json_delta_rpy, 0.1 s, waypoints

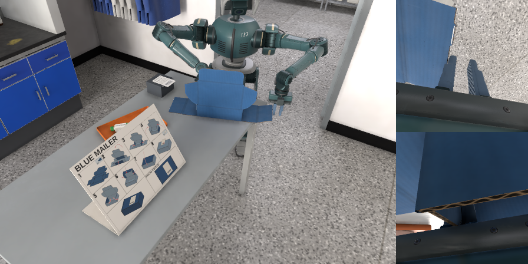R 521 -127 18, 50 1 -87, -2 100 0, 2. L 494 286 26, 0 1 -100, -1 100 1, 20. Base. Camera 1785 124 964, -74 -15 -66, -20 98 0

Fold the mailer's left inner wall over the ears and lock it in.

{"right": {"position": {"x": -0.4, "y": 0.5, "z": -13.5}, "rotation": {"roll": 0.0, "pitch": 0.3, "yaw": 0.5}, "grip": 0.01}, "left": {"position": {"x": 3.9, "y": -19.6, "z": 30.0}, "rotation": {"roll": -0.2, "pitch": -0.9, "yaw": 0.0}}, "base": {"forward": -0.3, "left": 0.2, "turn_left": 0.0}}
